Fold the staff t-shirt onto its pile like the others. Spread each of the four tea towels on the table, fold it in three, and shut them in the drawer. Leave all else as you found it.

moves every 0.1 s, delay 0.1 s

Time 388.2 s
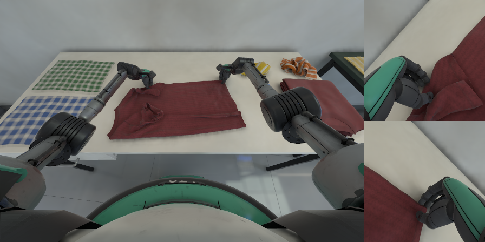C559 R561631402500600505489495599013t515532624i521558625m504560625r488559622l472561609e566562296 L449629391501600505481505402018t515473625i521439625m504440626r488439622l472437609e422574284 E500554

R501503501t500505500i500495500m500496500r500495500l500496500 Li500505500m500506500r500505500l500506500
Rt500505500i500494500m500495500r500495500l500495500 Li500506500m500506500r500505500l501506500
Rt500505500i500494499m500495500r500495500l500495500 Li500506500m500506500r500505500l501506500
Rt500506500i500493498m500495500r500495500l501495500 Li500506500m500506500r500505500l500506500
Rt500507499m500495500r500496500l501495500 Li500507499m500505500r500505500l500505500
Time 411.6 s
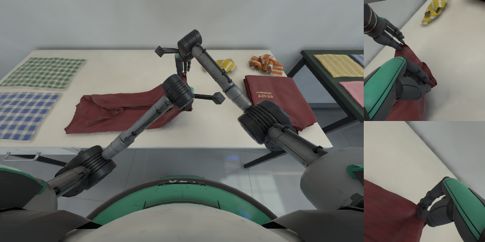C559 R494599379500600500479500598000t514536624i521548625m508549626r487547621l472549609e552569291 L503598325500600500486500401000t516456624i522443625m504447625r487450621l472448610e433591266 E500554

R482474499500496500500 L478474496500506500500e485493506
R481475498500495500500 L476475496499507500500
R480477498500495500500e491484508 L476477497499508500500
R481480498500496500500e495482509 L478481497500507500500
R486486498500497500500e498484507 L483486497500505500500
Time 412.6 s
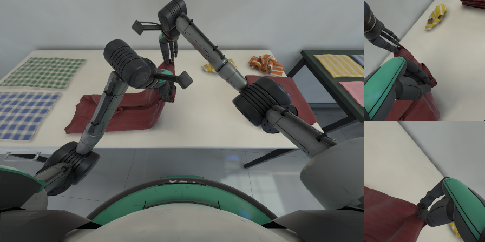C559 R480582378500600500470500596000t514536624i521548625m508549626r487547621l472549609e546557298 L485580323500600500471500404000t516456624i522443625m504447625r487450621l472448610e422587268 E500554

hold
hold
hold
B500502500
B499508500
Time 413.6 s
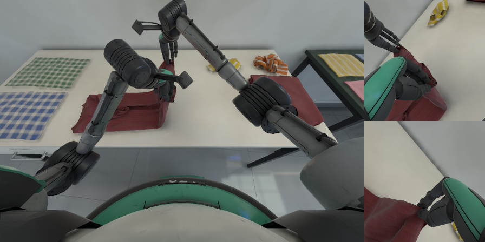C559 R480582378500600500470500596000t514536624i521548625m508549626r487547621l472549609e548557298 L485580323500600500471500404000t516456624i522443625m504447625r487450621l472448610e424587267 E500554

B496547500
B496552500
B495556500
B495559499
B495560499
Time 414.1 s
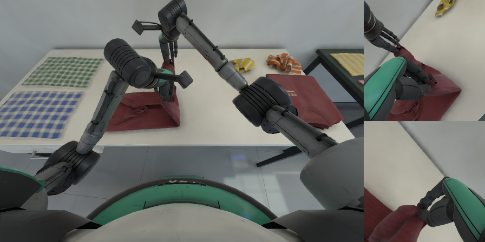C559 R480582378500600500470500596000t514536624i521548625m508549626r487547621l472549609e546557298 L486580323500600500471500404000t516456624i522443625m504447625r487450621l472448610e422587267 E500554

B495561499
B495561500
B495561500
B496559500
B496556499
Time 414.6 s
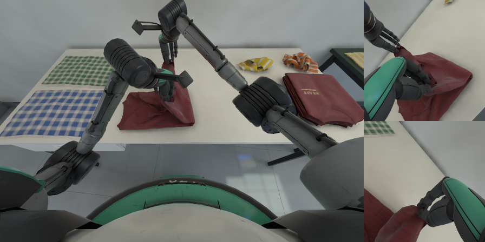C559 R480582378500600500470500596000t514536624i521548625m508549626r487547621l472549609e546557298 L486580323500600500471500404000t516456624i522443625m504447625r487450621l472448610e423587268 E500554

B496553499
B496548500
B496543500
B497537500
B497531499
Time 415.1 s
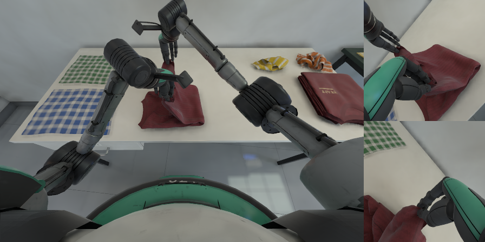C559 R480582378500600500470500596000t514536624i521548625m508549626r487547621l472549609e547557298 L486580323500600500471500404000t516456624i522443625m504447625r487450621l472448610e423587268 E500554

B498524500
L502500500 B499516500
B500509500
hold
hold
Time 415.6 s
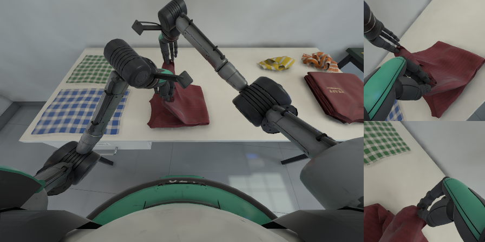C559 R480582378500600500470500596000t514536624i521548625m508549626r487547621l472549609e547557298 L486580323500600500471500404000t516456624i522443625m504447625r487450621l472448610e423587267 E500554

hold
hold
hold
hold
hold
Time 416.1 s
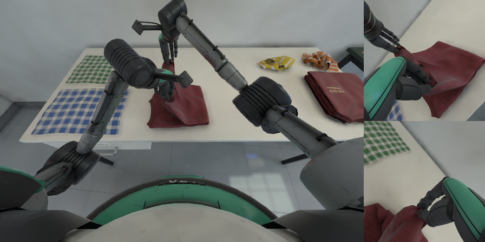C559 R480582378500600500470500596000t514536624i521548625m508549626r487547621l472549609e546557298 L486580323500600500471500404000t516456624i522443625m504447625r487450621l472448610e423587267 E500554

hold
hold
hold
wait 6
R502496500501500500500 L502497500501500500500
R506493500502500501500 L506493500502500499500
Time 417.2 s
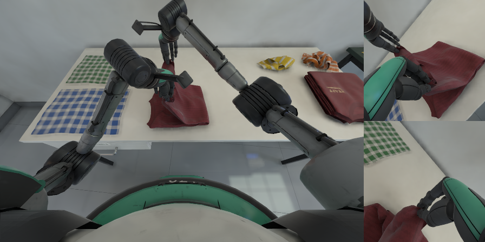C559 R480582378500600500470500596000t514536624i521548625m508549626r487547621l472549609e546557298 L486580323500600500471500404000t516456624i522443625m504447625r487450621l472448610e422587267 E500554

R512486499504500501500 L512486499504500499500
R517481499506500502500 L517480499506500498500
R522475499507499502500 L522476500507500498500
R526474500508499502500 L525474500508500498500
R528474500508499503500e529502498 L527475500508500497500e517489519
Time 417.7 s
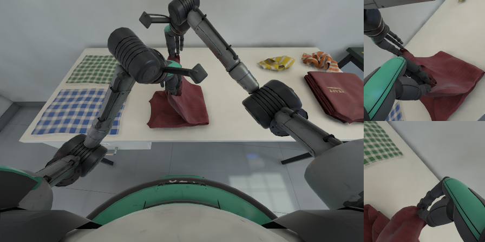C559 R488573379497600509470490595000t514536624i521548625m508549626r487547621l472549609e553559297 L493572323503600509471510405000t516456624i522443625m504447625r487450621l472448610e427586272 E500554

R528476500508500503500e531501497 L528476500509500497500e509483523
R529477500508500503500e530501495 L529477501509500497500e504476527
R530479500508500502500 L529479500508500497500e504472528
R531479500507499502500 L530480500507500497500e507469527
R532479501506500502500 L532480501506500498500e511467527
